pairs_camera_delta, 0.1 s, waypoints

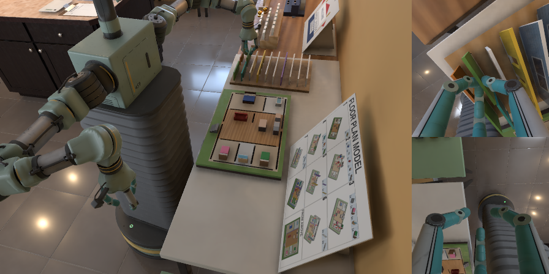R -227 180 864, 7 71 70, -68 -48 55, 44, tips 0 -30 147, 26 15 147, -26 15 147. L 235 -464 1660, 11 71 69, 95 13 -29, 1, tips 0 10 145, 5 -6 143, -5 -6 143. Base. Camera 928, -8 -71 -70

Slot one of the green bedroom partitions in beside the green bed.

R: position x=+1 y=+0 z=+0 grip=-1 thumb thumb_x=+0 thumb_y=+0 thumb_z=+0 index index_x=+0 index_y=+0 index_z=+0 middle middle_x=+0 middle_y=+0 middle_z=+0 | L: position x=-5 y=-35 z=-49 rotation rx=-0.1 ry=-0.4 rz=-0.1 grip=+19 thumb thumb_x=+0 thumb_y=-22 thumb_z=-15 index index_x=-24 index_y=+16 index_z=-22 middle middle_x=+24 middle_y=+16 middle_z=-22 | base forward=+0 left=+0 turn_left=+0.0
